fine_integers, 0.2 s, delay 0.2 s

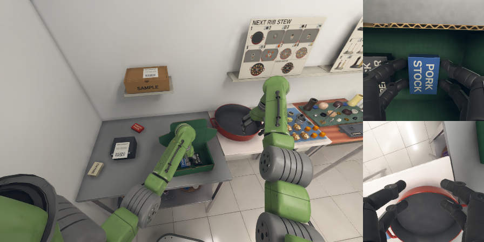R 638 -259 199, 0 0 -100, -3 100 0, 53, tips 18 -34 146, 18 35 147, -18 36 146, -18 -35 146. L 499 67 18, 0 0 -100, -36 93 0, 53, tips 18 34 147, 18 -34 145, -18 -33 146, -18 34 147. Base. Camera 114 13 754, 68 12 -72, 18 -98 0
63758,-25925,19901,-410,31402,60,5308,1845,-3439,14631,1842,3468,14659,-1842,3580,14614,-1842,-3474,14632,49915,6721,1812,5685,-30882,4,5271,1816,3422,14651,1842,-3449,14537,-1842,-3278,14580,-1842,3441,14659,0,0,0

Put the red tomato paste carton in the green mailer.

63753,-25927,19899,-410,31393,67,5350,1845,-3454,14632,1842,3559,14660,-1842,3553,14612,-1842,-3438,14630,49822,6625,4825,5691,-30882,3,5258,1816,3520,14651,1842,-3358,14638,-1842,-3478,14680,-1842,3474,14662,14,14,3
